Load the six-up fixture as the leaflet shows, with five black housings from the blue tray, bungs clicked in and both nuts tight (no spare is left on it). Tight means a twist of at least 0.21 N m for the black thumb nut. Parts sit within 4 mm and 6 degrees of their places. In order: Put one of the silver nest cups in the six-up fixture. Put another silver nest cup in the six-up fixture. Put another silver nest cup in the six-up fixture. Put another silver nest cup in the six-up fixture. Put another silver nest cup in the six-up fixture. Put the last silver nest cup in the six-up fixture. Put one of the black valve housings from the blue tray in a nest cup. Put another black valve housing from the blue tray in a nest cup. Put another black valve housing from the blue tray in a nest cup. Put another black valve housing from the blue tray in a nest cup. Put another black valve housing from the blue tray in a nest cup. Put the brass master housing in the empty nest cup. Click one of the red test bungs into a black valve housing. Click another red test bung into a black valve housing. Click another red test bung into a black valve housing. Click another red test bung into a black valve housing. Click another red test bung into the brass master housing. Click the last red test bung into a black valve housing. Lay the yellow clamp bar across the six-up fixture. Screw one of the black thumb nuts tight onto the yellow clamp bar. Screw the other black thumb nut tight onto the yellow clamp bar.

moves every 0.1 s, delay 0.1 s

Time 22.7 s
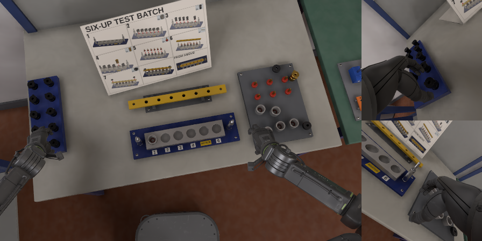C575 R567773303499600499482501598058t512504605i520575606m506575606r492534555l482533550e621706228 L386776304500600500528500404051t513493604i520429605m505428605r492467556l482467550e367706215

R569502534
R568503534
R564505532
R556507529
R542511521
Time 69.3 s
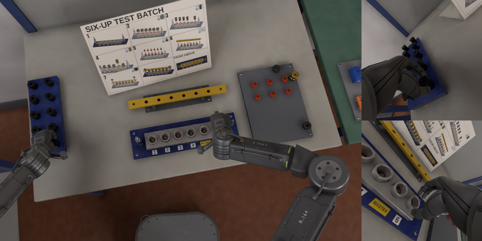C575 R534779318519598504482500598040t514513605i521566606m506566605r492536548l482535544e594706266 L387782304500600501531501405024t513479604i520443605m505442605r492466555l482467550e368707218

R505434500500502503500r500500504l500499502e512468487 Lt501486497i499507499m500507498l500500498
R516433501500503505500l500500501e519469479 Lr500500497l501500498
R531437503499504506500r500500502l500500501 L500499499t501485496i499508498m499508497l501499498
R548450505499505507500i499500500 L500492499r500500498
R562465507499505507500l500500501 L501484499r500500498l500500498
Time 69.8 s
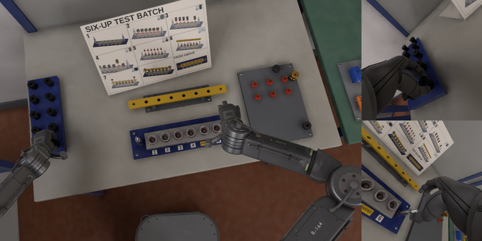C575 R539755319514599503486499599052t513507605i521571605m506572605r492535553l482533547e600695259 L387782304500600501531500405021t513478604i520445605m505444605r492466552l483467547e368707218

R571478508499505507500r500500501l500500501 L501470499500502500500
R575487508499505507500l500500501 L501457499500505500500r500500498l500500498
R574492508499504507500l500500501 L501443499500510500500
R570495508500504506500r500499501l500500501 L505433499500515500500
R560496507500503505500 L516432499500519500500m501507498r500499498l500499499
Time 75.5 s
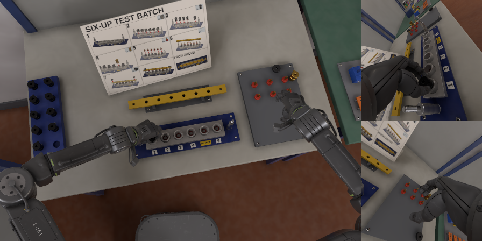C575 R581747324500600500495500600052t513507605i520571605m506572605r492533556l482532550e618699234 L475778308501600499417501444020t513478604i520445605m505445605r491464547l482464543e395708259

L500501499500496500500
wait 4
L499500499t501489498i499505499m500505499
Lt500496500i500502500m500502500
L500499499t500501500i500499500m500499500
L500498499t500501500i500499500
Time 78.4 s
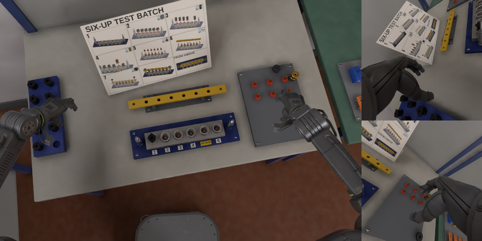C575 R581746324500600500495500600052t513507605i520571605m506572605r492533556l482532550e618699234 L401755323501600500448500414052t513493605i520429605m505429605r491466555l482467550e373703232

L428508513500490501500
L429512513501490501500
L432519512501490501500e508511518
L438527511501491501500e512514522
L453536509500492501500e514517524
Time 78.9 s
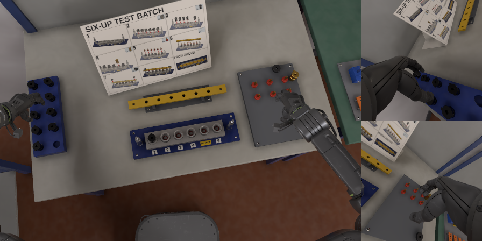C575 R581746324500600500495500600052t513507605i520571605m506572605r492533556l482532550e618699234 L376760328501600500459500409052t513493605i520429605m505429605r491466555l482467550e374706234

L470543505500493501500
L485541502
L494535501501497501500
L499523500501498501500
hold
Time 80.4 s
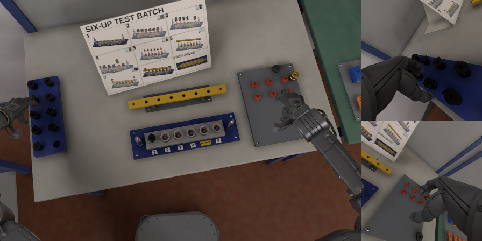C575 R581746324500600500495500600052t513507605i520571605m506572605r492533556l482532550e618699234 L366777330500600500466500406052t513493605i520429605m505429605r491466555l482467550e378714241

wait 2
L501504501t500495500i500506500m500506500
L501509502t500489500i500511500m500511500
L501512502t500489500i500512500m500512500
L501513501t500489500i500512500m500512500
L501510500500500501500t500491500i500506500m500505500
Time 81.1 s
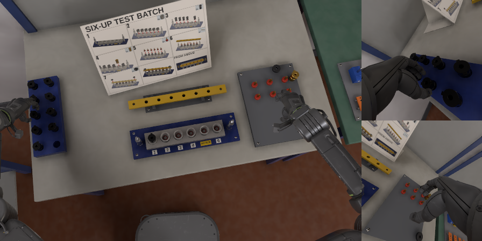C575 R581746324500600500495500600052t513507605i520571605m506572605r492533556l482532550e618699234 L366779331501600500466500406031t513483605i520439605m505439605r491466555l482467550e379716242

L500507499t500496500i500504500m500505500
Lt500500499m500501500
Lt501495498i499505499m500503499l501500499
Lt501489497i499507498m500505498r500500498l501500498
Lt502485496i499508497m500506497
Lr500500498l501500498
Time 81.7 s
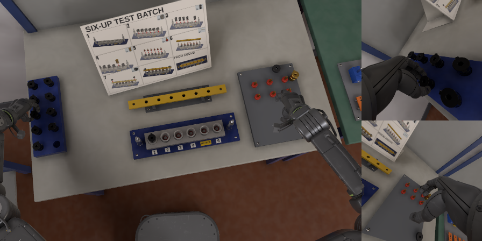C575 R581746324500600500495500600052t513507605i520571605m506572605r492533556l482532550e618699234 L366782331500600500466500406021t513478604i520445605m505445605r492466554l482467549e380717243

L501498499i499508498r500500498l501500498
L501492499r500500498
L501484499r500500498l500500498
L501471499500501500500m500505499r500500498l500500498
L503460498500502500500
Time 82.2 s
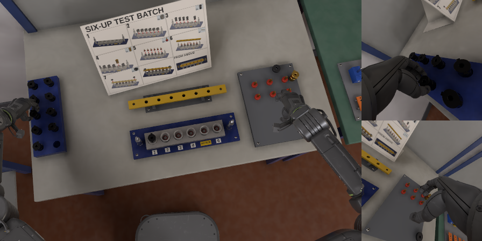C575 R581746324500600500495500600052t513507605i520571605m506572605r492533556l482532550e618699234 L366779331500600500466500406020t513478604i520445605m505446604r492466551l483467546e380716243

L515454496500504500500r500500498l500500498e491475489
L531454493500506500500e488472485
L549462489500507500500
L562472487500508499500r500499498l500499499
L571482486500508499500
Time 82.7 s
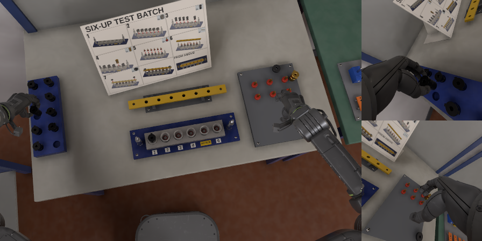C575 R581746324500600500495500600052t513507605i520571605m506572605r492533556l482532550e618699234 L376763330499600500460500408020t513478604i520445605m505446605r492467549l482467544e376707238

L575488486500509499500
L576492485499509499500
L577494485499510499500e503491505
L577496485500510499500e505492509
L577497485500510499500e508491514
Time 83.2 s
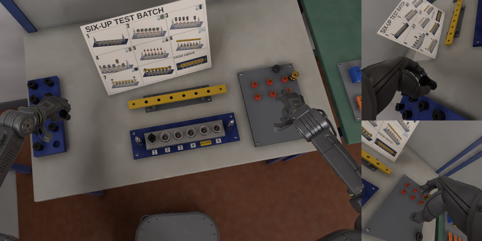C575 R581746324500600500495500600052t513507605i520571605m506572605r492533556l482532550e618699234 L407759324499600500449500414020t513478604i520445605m505446605r492466548l482466543e374702234

L577498484500510499500e510493517
L576499485500510499500e513492521
L576500485500510500500
L576501485500510500500
L576502485500509500500
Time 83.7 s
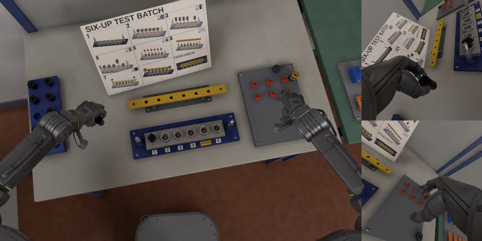C575 R581746324500600500495500600052t513507605i520571605m506572605r492533556l482532550e618699234 L434759319499600500439500421020t513478604i520445605m505446605r492466548l482466543e378700240

L576503485500509499500e527494533
L575504485500509499500
L575505484500509499500
L575506484500509499500
L572509485500508499500e541501535
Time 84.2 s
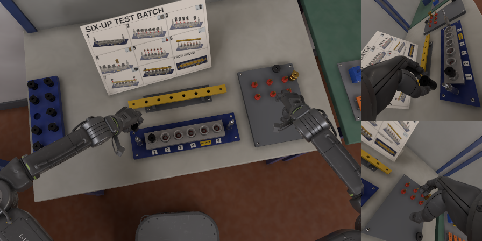C575 R581747324500600500495500600052t513507605i520571605m506572605r492533556l482532550e618699234 L464761314499600500430499429020t513478604i520445605m505446605r492466548l482466543e388698253

L564514487500507499500
L553519489500506499500
L534522492
L518522495
L506516497
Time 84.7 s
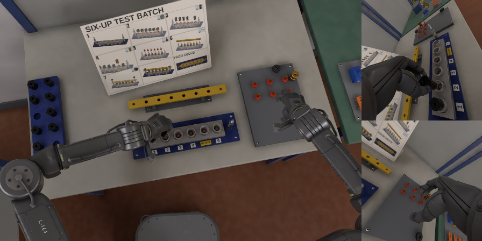C575 R581747324500600500495500600052t513507605i520571605m506572605r492533556l482532550e618699234 L485767310499600499424499435020t513478604i520445605m505446605r492466548l482466543e402700264

hold
hold
hold
hold
hold
hold
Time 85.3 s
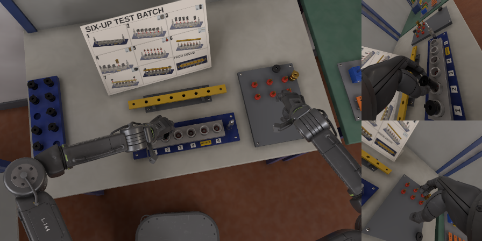C575 R581747324500600500495500600052t513507605i520571605m506572605r492533556l482532550e618699234 L486771310500600499424500435020t513478604i520445605m505446605r492466548l482466543e404703265

hold
L498500499
hold
L498500499
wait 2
L498501499501499500500
L497504500502498499500
L497506500
L498507499
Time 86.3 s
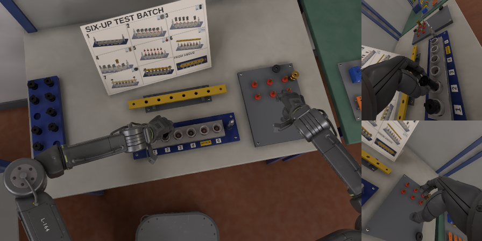C575 R581747324500600500495500600052t513507605i520571605m506572605r492533556l482532550e618699234 L486772310500600501425501434020t513478604i520445605m505446605r492466548l482466543e403703265

L498507499
L499507499
L499507499
L499508499
L499509499
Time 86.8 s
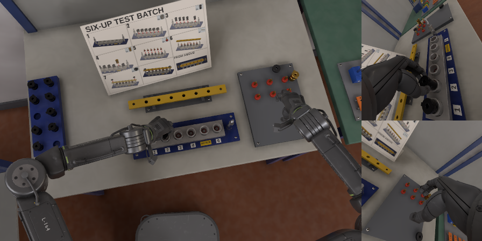C575 R581747324500600500495500600052t513507605i520571605m506572605r492533556l482532550e618699234 L486775310501600501425501434020t513478604i520445605m505446605r492466548l482466543e403706265

L499509499
L499509499
L499509498
hold
hold
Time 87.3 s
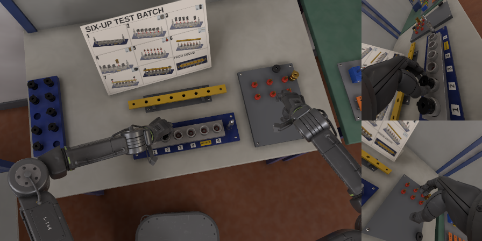C575 R581747324500600500495500600052t513507605i520571605m506572605r492533556l482532550e618699234 L485778310501600501425501434020t513478604i520445605m505446605r492466548l482466543e403708265

hold
Lt501487497i499509497m500506498r500499499l500499499
hold
hold
Lt501493499i499504499m500503499
L498500499t500499500i500499500m500499500r500501501l500501501
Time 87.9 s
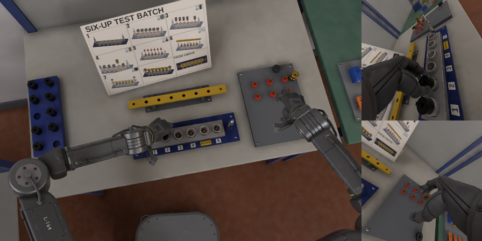C575 R581747324500600500495500600052t513507605i520571605m506572605r492533556l482532550e618699234 L485778310501600501425501434021t513479604i520445605m505446605r492465547l482465543e403708265

L498499499t500501500
L498498499t500501500i500498500m500498500
L499491499t500502500i500498500m500498500e501493501
Re499498502 L499482499t500503500i500497500m500497500e500486500
L499468498t500508500i500491500m500490500r500500502l500500501
L496458498t500513500i500486500m500486500r500499504l501501504
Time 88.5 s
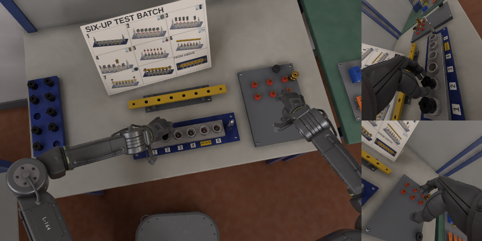C575 R581747324500600500495500600052t513507605i520571605m506572605r492533556l482532550e618699234 L485775310501600501425501434027t512481604i521441605m505442605r492466548l481466543e403706265

L482453499t500510500m500488500r500500504
L463455500i499493500
L446464502r500500502
L434473502t500501500m500499500l500500501e458489463
L427482502r500500502l500500501e460495461
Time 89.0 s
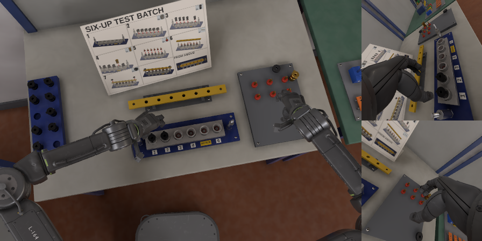C575 R581747324500600500495500600052t513507605i520571605m506572605r492533556l482532550e618699234 L474760311501600502425502434051t512492604i520428605m505429605r492466553l482467547e395698259

L425488502l500500501
L424491502r500500502l500500501
L423494503l500500502
L422495503499500501500r500500501
L422497502
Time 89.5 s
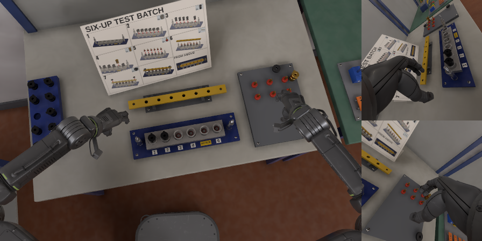C575 R581747324500600500495500600052t513507605i520571605m506572605r492533556l482532550e618699234 L445755312501600502425502434052t512493604i520428605m505429605r492466555l482467549e380698243

L422498502e483508471
L423500502e486507474
L424501503e490506480
L424502503e492507483
L424503503e495506489
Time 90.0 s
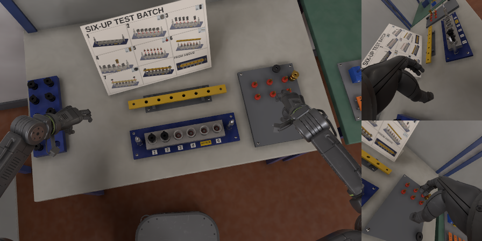C575 R581747324500600500495500600052t513507605i520571605m506572605r492533556l482532550e618699234 L415755314501600501425501434052t512493604i520428605m505429605r492466555l482467550e372702231

L424504502
L424507502
L425511502
L427518503500499501500
L433525502
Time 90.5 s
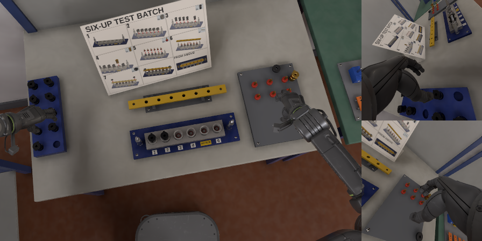C575 R581746324500600500495500600052t513507605i520571605m506572605r492533556l482532550e618699234 L385758315501600501425501434052t512493604i520428605m505429605r492466555l482467550e371705228

L448536501
L466543501
L482542500e510516517
L493536499
L498524499
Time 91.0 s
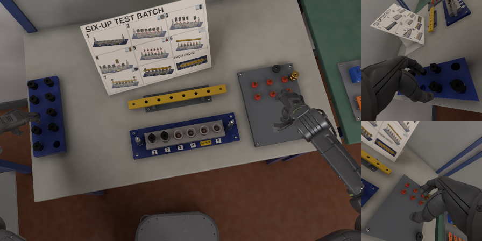C575 R580746324500600500495500600052t513507605i520571605m506572605r492533556l482532550e618699234 L368772316501600500426501433052t512493604i520428605m505429605r492466555l482467550e374711235

hold
hold
hold
hold
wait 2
L501499499
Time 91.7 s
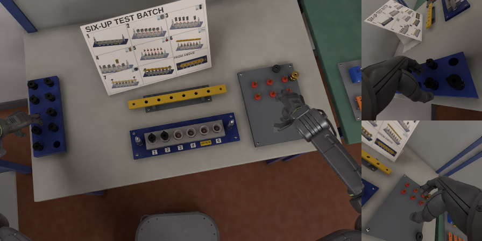C575 R581746324500600500495500600052t513507605i520571605m506572605r492533556l482532550e618699234 L368776316500600500426500433052t512493604i520428605m505429605r492466555l482467550e375713236

L502499499
hold
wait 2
L502504499t500497500i500503500m500503500
L503509499t500491500i500508500m500508500
L503513499499499500500t500488500i500512500m500512500
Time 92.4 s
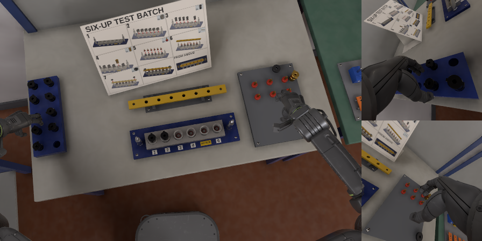C575 R581746324500600500495500600052t513507605i520571605m506572605r492533556l482532550e618699234 L368777316500600500426500433051t512493604i520428605m505429605r492466555l482467550e375713236

L502513499t500488500i500512500m500512500
L501511498t500490500i500510500
L500507499500500500500t501497499i500502499m500502499
Lt500501500i500502500m500502500
Lt500498500i500502500
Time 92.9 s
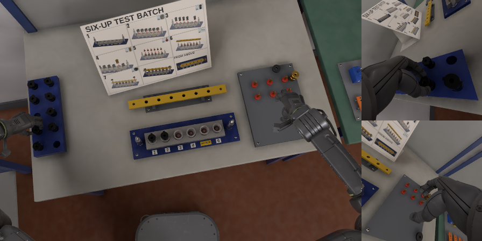C575 R581746324500600500495500600052t513507605i520571605m506572605r492533556l482532550e618699234 L369781316500600500426500433024t513479604i520443605m505442605r492466555l482467550e376716238

L501500499t501492498i500506499m500505499r500500499l500500499
Lt501486497i499508498m500506498r500500497l501500498
Lt501485496m500506498
L500498499i499508498m500507498l501500498
L500493499r499500498l501500498
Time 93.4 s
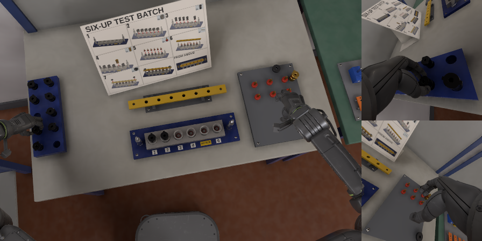C575 R581746324500600500495500600052t513507605i520571605m506572605r492533556l482532550e618699234 L369782316500600500426500433021t512478604i520444605m505444605r492466553l483467548e376716238

L500485499r499500498
L501472498r500500498l500500498
L503462499
L514454501500501500500t502486496r500500498l500500498
L529454503e494478491
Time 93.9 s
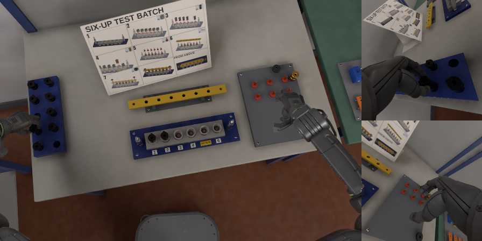C575 R581746324500600500495500600052t513507605i520571605m506572605r492533556l482532550e618699234 L369775316500600500426500433021t512478604i520445605m505445605r492466550l482467546e375713236

L546462506500502500500e495481494
L560472508r500499498l500499499e499484498
L568482509e502488504
L572487510500502499500e505491509
L574491510e508491514
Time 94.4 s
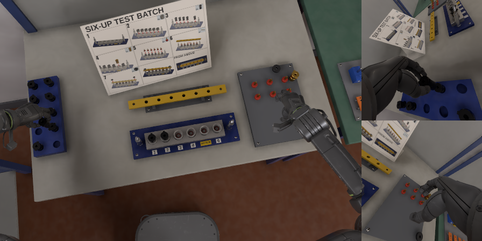C575 R581746324500600500495500600052t513507605i520571605m506572605r492533556l482532550e618699234 L386762319499600500425499434020t513478604i520445605m505445605r492465548l482466544e373706233

L575493509500502499500
L575495508
L575496506500502499500r500499499l500499499
L575497503e517491525
L576498501501502500500
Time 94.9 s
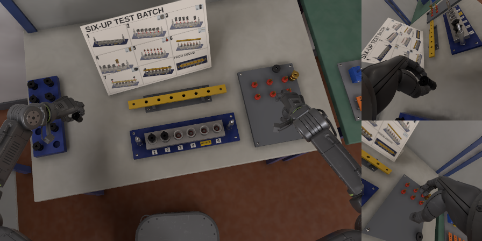C575 R581746324500600500495500600052t513507605i520571605m506572605r492533556l482532550e618699234 L418759323500600499423499436020t513478604i520445605m505445605r492465547l482466543e378702242

L575498498501502500500
L575499495
L574500492500502499500e526488528
L575501489500502499500
L574502486500502499500
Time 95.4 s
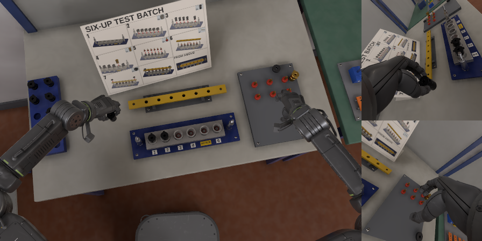C575 R581746324500600500495500600052t513507605i520571605m506572605r492533556l482532550e618699234 L445759323499600500422499437020t513478604i520445605m505445605r492464547l482465543e385698250

L574502484501502499500
L573504483e538487528
L573505482501502499500e542487528
L571506482e547488528
L569509482500502500500
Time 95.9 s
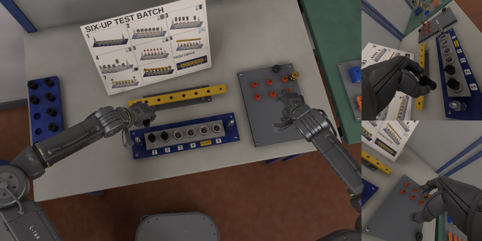C575 R581747324500600500495500600052t513507605i520571605m506572605r492533556l482532550e618699234 L474760318500600500421500439020t513478604i520445605m505445605r492464547l482465543e399693261

L561514483
L550518486
L532521490500501499500
L516521494
L506516497
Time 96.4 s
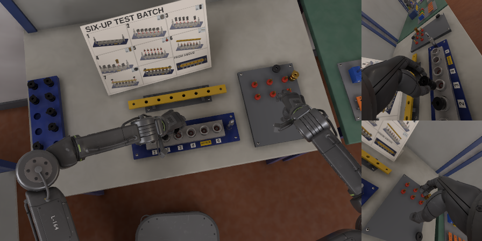C575 R581747324500600500495500600052t513507605i520571605m506572605r492533556l482532550e618699234 L497766312499600499420499441020t513478604i520445605m505445605r492464547l482465543e415693270

hold
hold
hold
hold
hold
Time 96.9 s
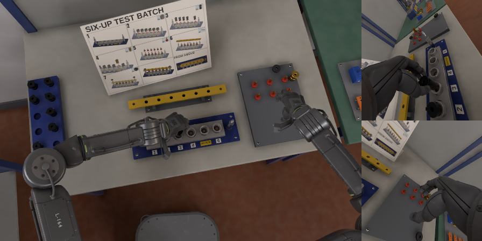C575 R581747324500600500495500600052t513507605i520571605m506572605r492533556l482532550e618699234 L498770312500600500419500441020t513478604i520445605m505445605r492464547l482465543e417696271

hold
hold
L498500499
L497500499
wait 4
L499502498501500500500
L499505497501500499500
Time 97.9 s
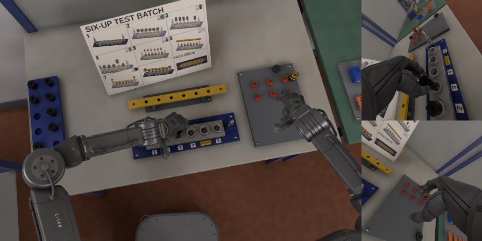C575 R581747324500600500495500600052t513507605i520571605m506572605r492533556l482532550e618699234 L498770312500600500419500441020t513478604i520445605m505445605r492464547l482465543e416696271

L499507497
L499507498
L499507499e502502501
L499507499
L499508499
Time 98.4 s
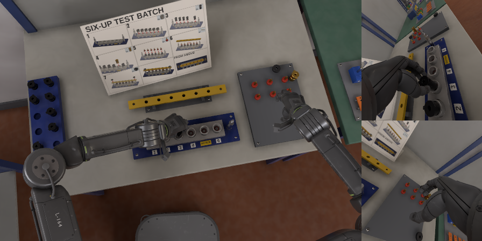C575 R581747324500600500495500600052t513507605i520571605m506572605r492533556l482532550e618699234 L498773312501600500419501441020t513478604i520445605m505445605r492464547l482465543e416697271

L499508498
L499509499
L499509499
L499509499
L499508499
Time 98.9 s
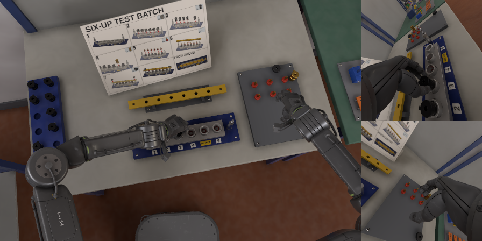C575 R581747324500600500495500600052t513507605i520571605m506572605r492533556l482532550e618699234 L498776312501600500419501441020t513478604i520445605m505445605r492464547l482465543e417699271

L499506498
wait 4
L499500499t502490497i499506498m500505498
Lt501496499i500502499m500502499
L499499498t500501500i500499500m500499500
L499498498t500501500i500498500m500498500
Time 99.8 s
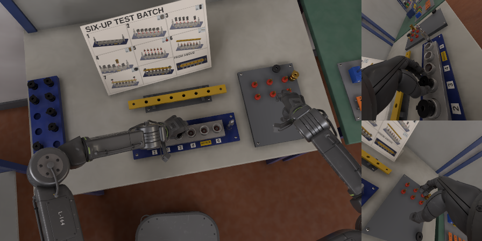C575 R581747324500600500495500600052t513507605i520571605m506572605r492533556l482532550e618699234 L498779312501600500419501441022t513479604i520444605m505444605r492464547l482465543e417701271

L499491498t500502500i500498500m500498500
L497484499t500502500i500498500m500498500
L486479502501497500500t500505500i500494500m500494500r500501501l500500501
L473478506500494500500t500510500i500489500m500489500r500502503l501502502e482485491
L455482512500491500500t500511500i500488500m500488500r500501505l500502504e472487486
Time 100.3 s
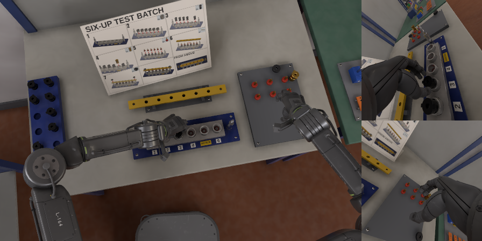C575 R581747324500600500495500600052t513507605i520571605m506572605r492533556l482532550e618699234 L496774312501600501420501440031t513483604i520439605m505439605r492465547l482465543e416698271

L441488516500488500500t500509500m500491500r500501504l500501503e466489482
L432492519500486500500l500500502
L428494519500484500500i499498500r500500502l500500501
L426496520500483500500l500500501
L425497520500483500500r500500502l500500501e467499476
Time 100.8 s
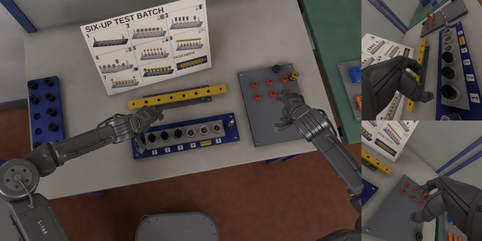C575 R581747324500600500495500600052t513507605i520571605m506572605r492533556l482532550e618699234 L470770320501600501433501425052t513493604i520429605m505428605r492466553l482467547e399695261

L425497520500482500500l500500501e470503477
L426497520500482500500r500500502l501500503e471510477
L426498520500481501500
L425499520500481501500
L425500520500481501500
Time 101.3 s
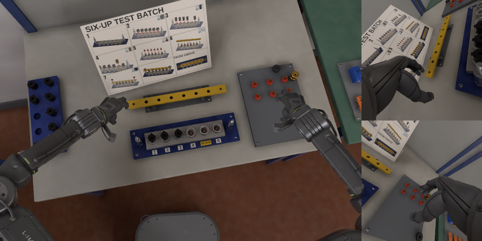C575 R581747324500600500495500600052t513507605i520571605m506572605r492533556l482532550e618699234 L444769328501600501451501413052t513493604i520428605m505428605r492466555l482467550e389697254

L426501520500481500500
L426501520500481501500e491507491
L425501521500481501500e494506493
L426502520500482501500e498506499
L426502521500483500500
